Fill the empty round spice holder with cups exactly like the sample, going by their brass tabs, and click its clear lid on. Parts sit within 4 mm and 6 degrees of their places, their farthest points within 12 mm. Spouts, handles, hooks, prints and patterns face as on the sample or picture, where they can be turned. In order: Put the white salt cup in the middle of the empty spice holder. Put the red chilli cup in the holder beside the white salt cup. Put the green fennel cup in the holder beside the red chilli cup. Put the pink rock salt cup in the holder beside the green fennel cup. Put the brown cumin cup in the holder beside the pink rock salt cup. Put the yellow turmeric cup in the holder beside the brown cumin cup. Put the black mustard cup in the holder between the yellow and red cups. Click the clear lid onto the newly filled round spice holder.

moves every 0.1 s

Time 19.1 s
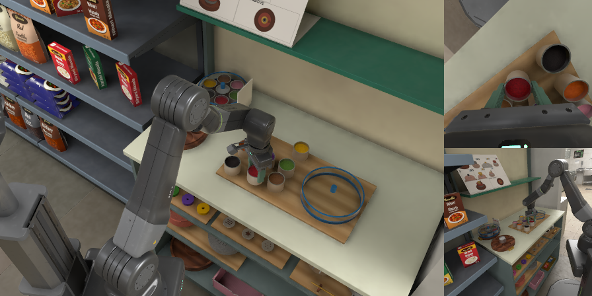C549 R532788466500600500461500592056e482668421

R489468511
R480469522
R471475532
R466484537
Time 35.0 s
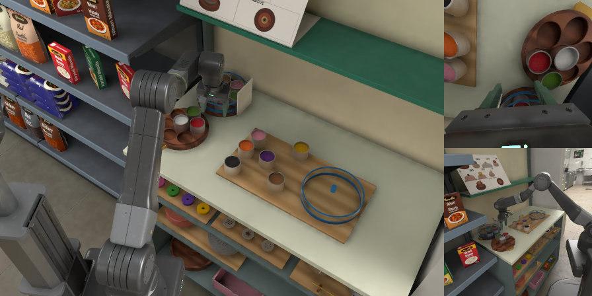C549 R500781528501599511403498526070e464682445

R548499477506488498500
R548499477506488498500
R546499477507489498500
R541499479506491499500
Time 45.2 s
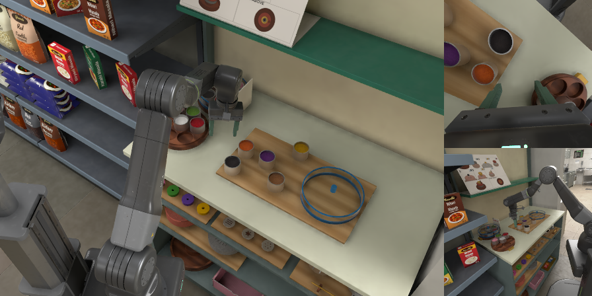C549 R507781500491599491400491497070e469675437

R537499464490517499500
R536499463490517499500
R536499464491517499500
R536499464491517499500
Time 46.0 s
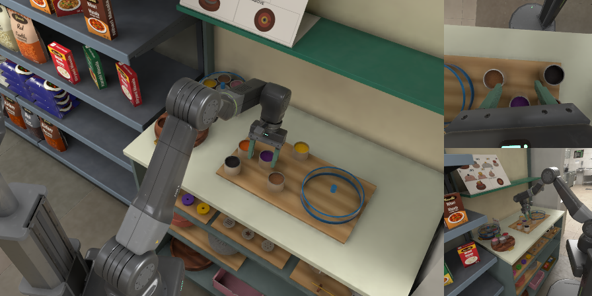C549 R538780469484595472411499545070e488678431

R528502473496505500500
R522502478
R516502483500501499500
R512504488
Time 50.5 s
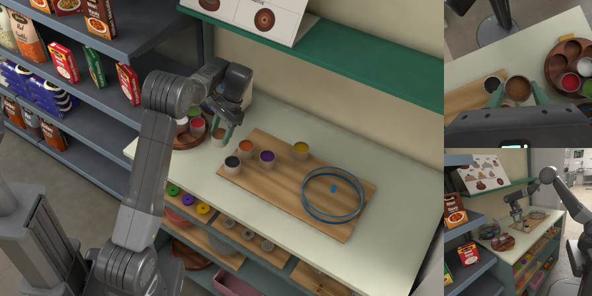C549 R499775495472594480442500581055e472676437

R452499533501514500500
R452499533501514500500
R453499534500514500500
R453500534500514501500
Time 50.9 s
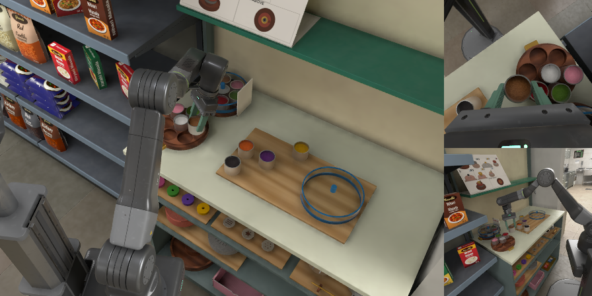C549 R478775510469594486460501592055e463678442

R454499533501514501500
R457499530501511500500
R461501526500508500500
R468502522
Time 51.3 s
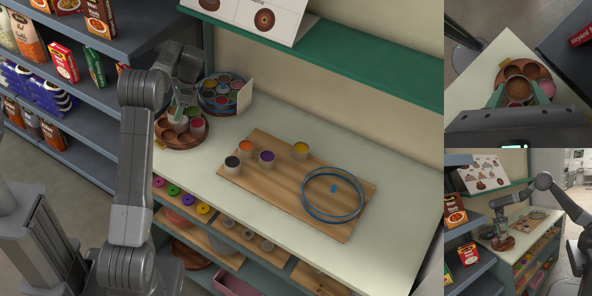C549 R459776524467594491476501597055e454682447

R475502518501502500500
R482503513
R487504509
R493505504
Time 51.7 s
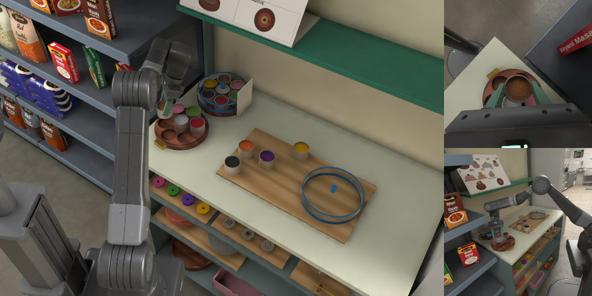C549 R451777530467594492477500597055e450686451

R497504501
hold
R501500499
hold
hold
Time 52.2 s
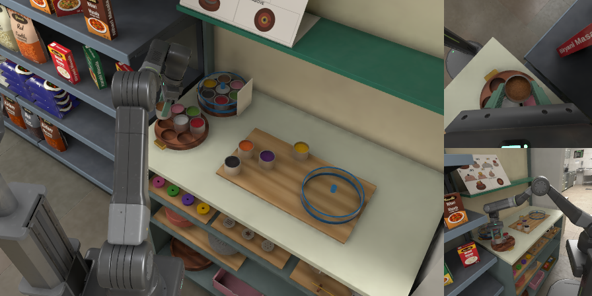C549 R450779531467594492477500597055e450687451

hold
hold
R502499498
hold
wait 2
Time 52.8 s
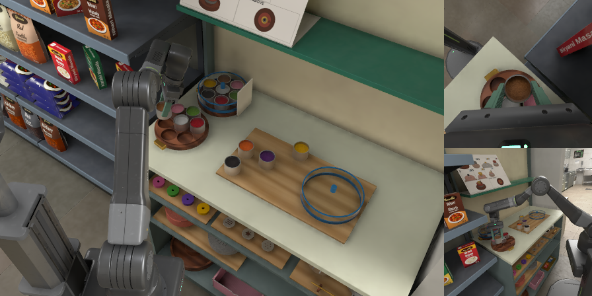C549 R450779531467594492477500597055e450686451

R500504500
R500509500
R500515499
R501519498
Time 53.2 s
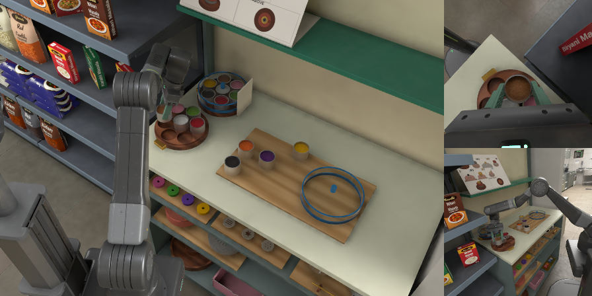C549 R450784531467594492477500597055e450688453

R501519499
R501516499
R500513499
R500511499
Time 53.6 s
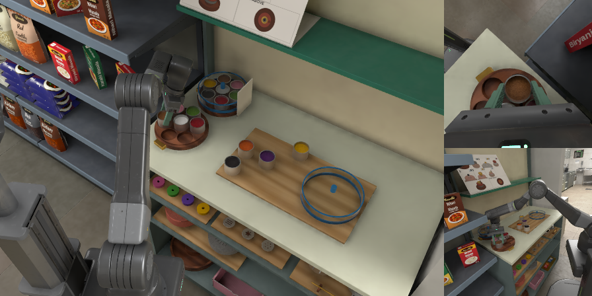C549 R450791531467594492477500597055e450691455

R500507499
R500504499500500500510
R501501499500500500507
hold
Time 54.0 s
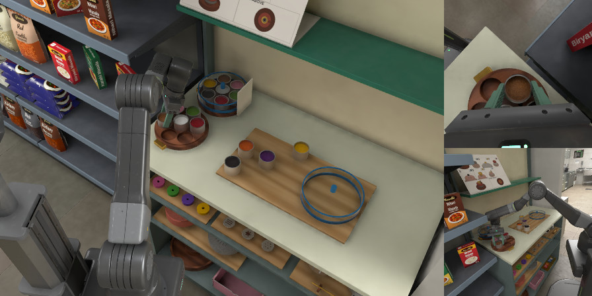C549 R450793531467594492477500597055e450692456

hold
hold
R500499499
R500498499
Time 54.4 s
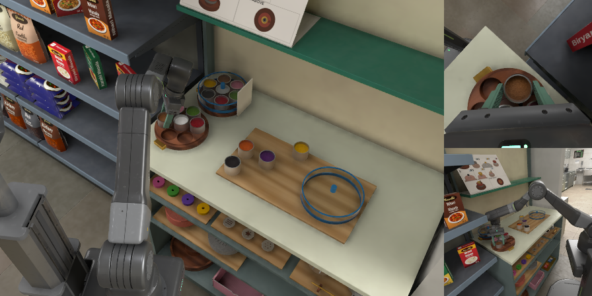C549 R450793531467594492477500597062e450692456

R500494499
R500488499
R501479499
R504474498
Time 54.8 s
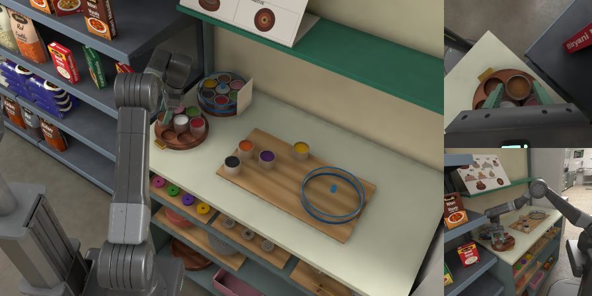C549 R450786531467594492477500597062e450690454

R515478494500499500500
R527486490501498499500
R541492487501496498500
R550496484502494497508
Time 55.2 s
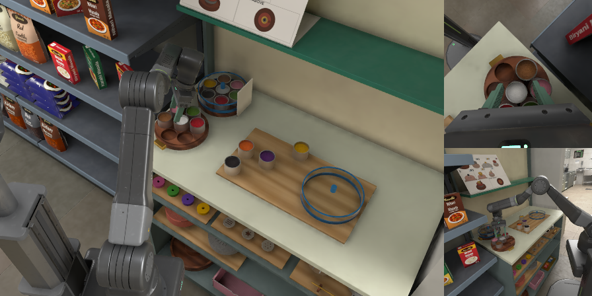C549 R464781527469595492473499596062e455686451

R555498483502493496500
R556498482502492495500
R557499482503491495500
R557500482503491495500
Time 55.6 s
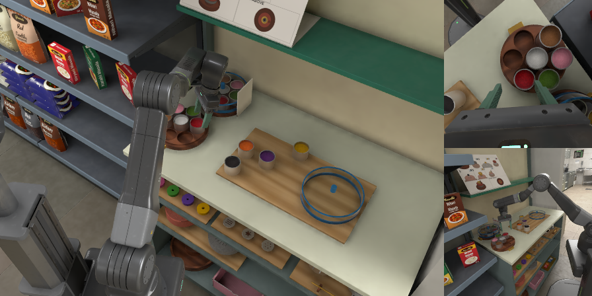C549 R488781519477597493461498592070e464684447

R556500482503491495500
R556500483503491495500
R556500483502491495500
R556500483502491494500
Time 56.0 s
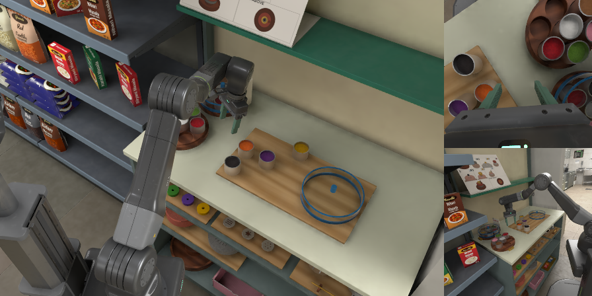C549 R512781512484599494449497586070e475685445

R556500483503492494500
R556499482503492495500
R556499482503491495500
R555500483503491494500
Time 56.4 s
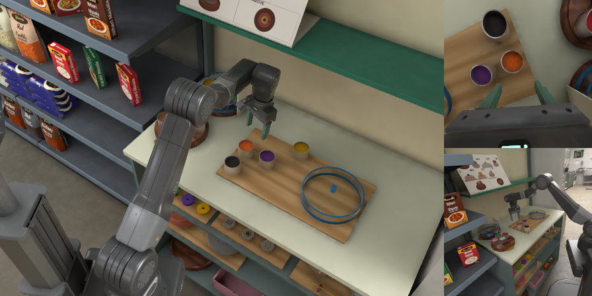C549 R537781505492600497438498578070e485686441

R555500483502492495500
R555499483502492495500
R551500484502494496500
R545500486502496497500
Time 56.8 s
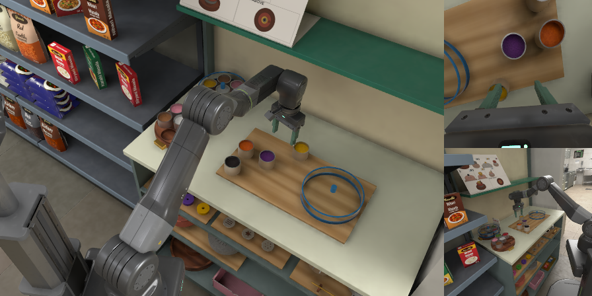C549 R560781498498600499430499572070e496691439

R536502488501498498500
R529502490
R522503493
R516504494
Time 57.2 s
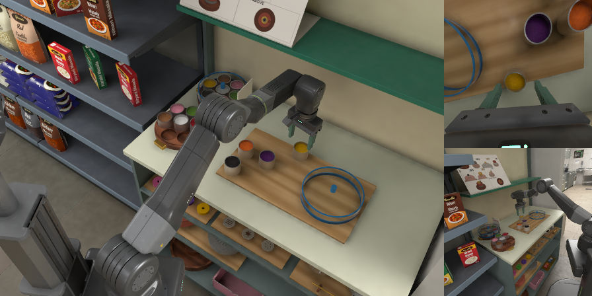C549 R572783495499600500429500571070e503696438

R508505496
R502504498
hold
hold
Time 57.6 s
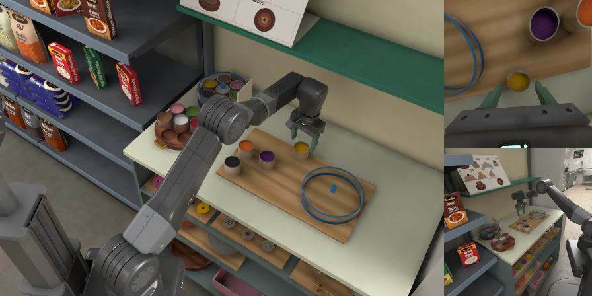C549 R573785494500600500429500571070e505698438

hold
hold
hold
R497499499
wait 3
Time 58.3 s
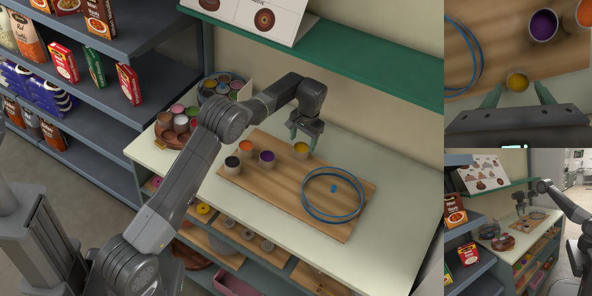C549 R573785494500600500429500571070e505698438

R499503500
R500509500
R500515499
R499517499
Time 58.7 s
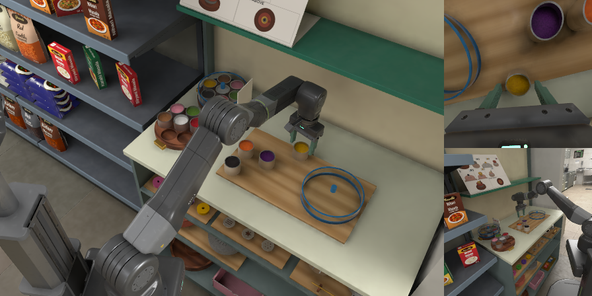C549 R573790494500600500429500571070e505700439

R499513499
R499508499501499499500
R499503499
hold
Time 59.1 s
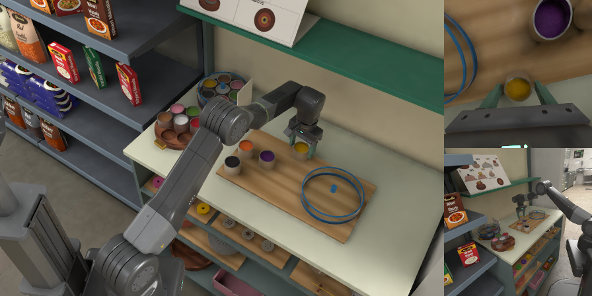C549 R573793494500600500429500570070e506701439

hold
R499499499500500500481
hold
hold
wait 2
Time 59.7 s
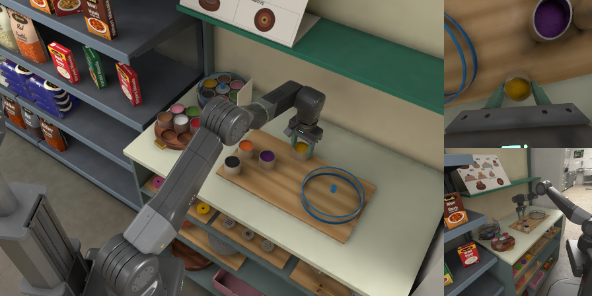C549 R573793494500600500429500570056e506701439

hold
R499498499500500500494
R499494499
R498488499
R496478500
R491470501
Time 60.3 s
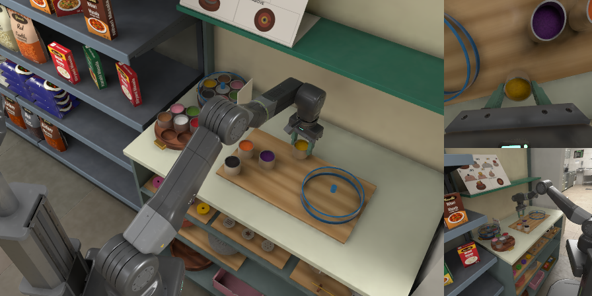C549 R573789494500600500429500570056e505699438

R479468503
R465471505500498500500
R454478508500495500500
R449486508500494500500
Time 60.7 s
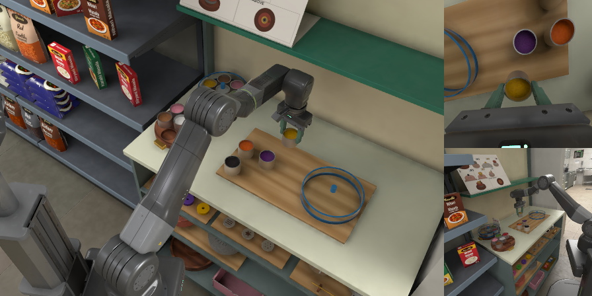C549 R560777497500600500426500568056e495688436

R448493509500493500500
R447496509500493500500
R446498509500492500500
R446498508500492500500
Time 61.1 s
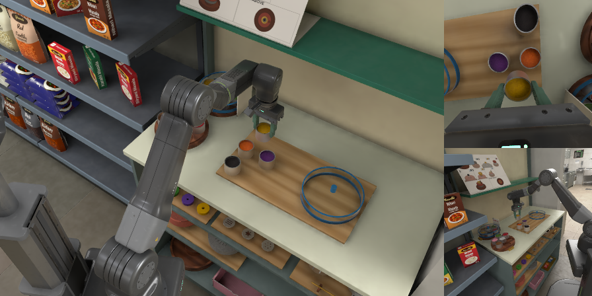C549 R537775501501600500420500559056e482679435

R447499508500492501500
R447499509500493501500
R447499509500493500500
R446499509500492500500
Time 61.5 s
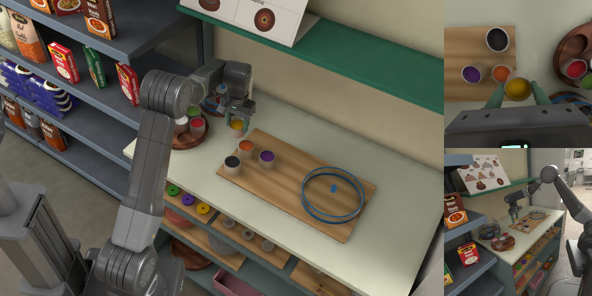C549 R514775505501600500413500550056e470674435

R447499509500492501500
R447499509500492501500
R447499509500492500500
R447499509500492500500
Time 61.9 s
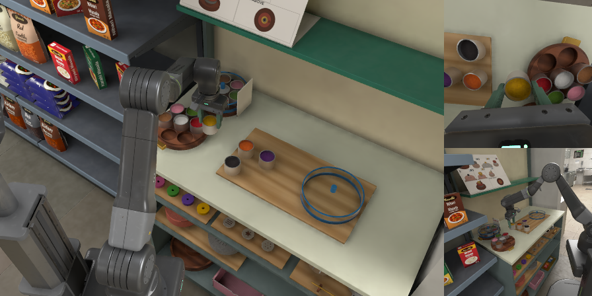C549 R491775510500600500408500539056e459671435

R448499508500493500500
R449499508500494501500
R454500507500495501500
R460501507500497500500
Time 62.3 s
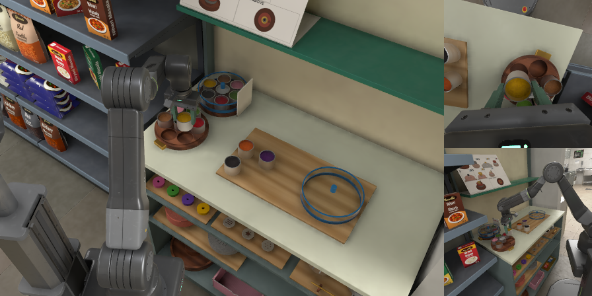C549 R469775513500600500405500530056e449670436

R468502505
R474503504
R481503503501499501500
R486504502
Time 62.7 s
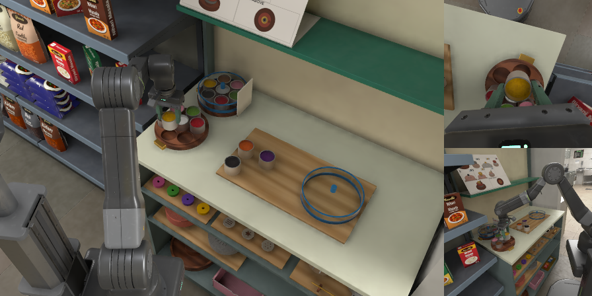C549 R457777516500600500404500529056e443671437

R492504500
R497504499
hold
hold
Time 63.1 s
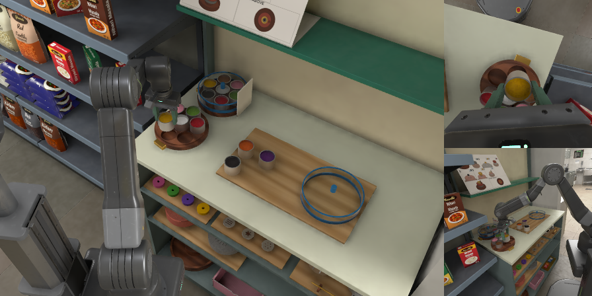C549 R455779516500600500404500528056e442672437

hold
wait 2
R503500499
hold
hold
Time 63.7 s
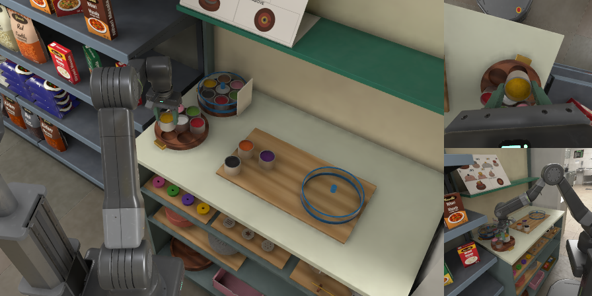C549 R456779516500600500404500529056e442672437

hold
R500503499
R500509499
R500516499
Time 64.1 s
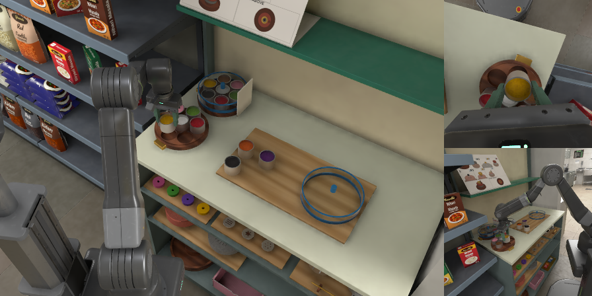C549 R455782516500600500404500529056e442673438

R500519499
R501518499
R501515499
R501513499
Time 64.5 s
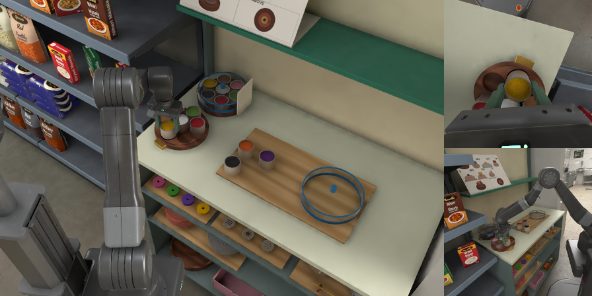C549 R455790516500600500404500529056e442676442

R500511498
R500508499
R501504499500500500510
R501501499500500500506
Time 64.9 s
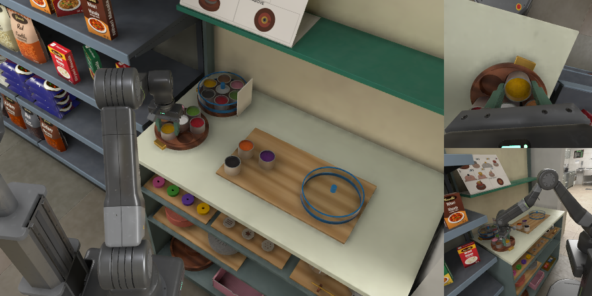C549 R455793516500600500404500529056e442677443

hold
hold
hold
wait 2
R501495499
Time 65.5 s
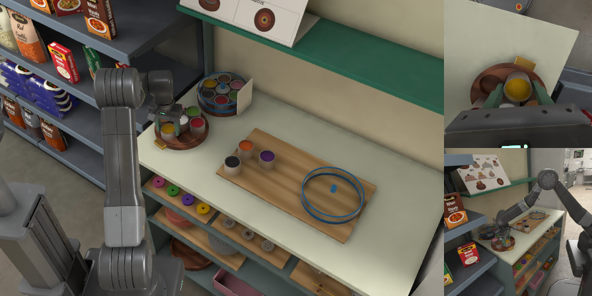C549 R455793516500600500404500529062e442678443

R501489499
R501480499
R502475498
R510478492
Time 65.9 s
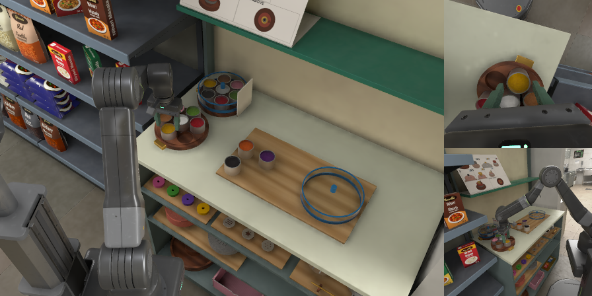C549 R456784516500600500404500528062e442674440

R519486486500499500500
R530492479500497500500
R539495473500496500508
R544497469500496500500
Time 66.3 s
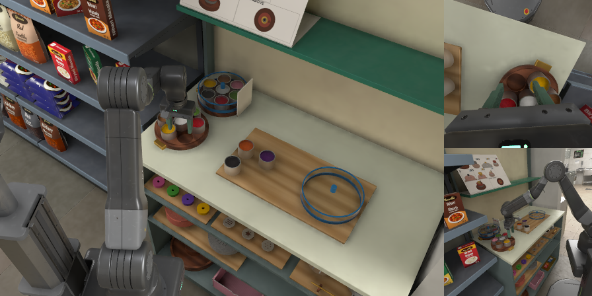C549 R470781506500600500403500524062e448669434

R545498468500496500500
R545499468499495500500
R545499468499495499500
R545500468500495499500
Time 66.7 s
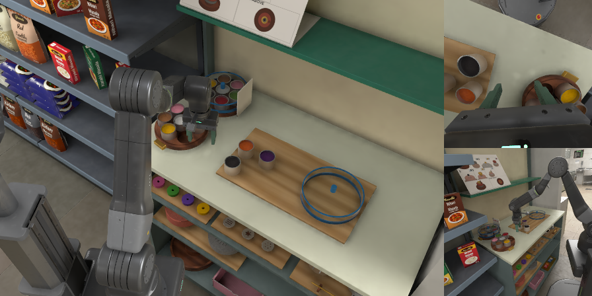C549 R489781493500600500402500517070e457665427

R544500469500495500500
R540501472500496500500
R535501475
R528501479500499499500
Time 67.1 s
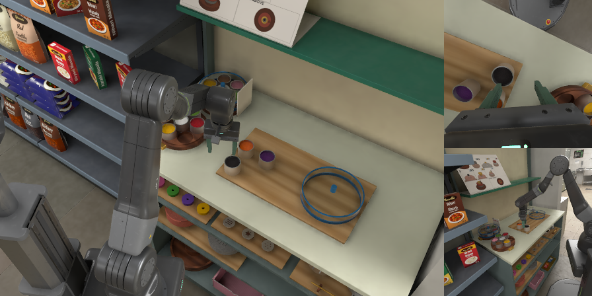C549 R506782481500600500401500513070e465663422

R523502483
R518504487
R513505491
R507505495
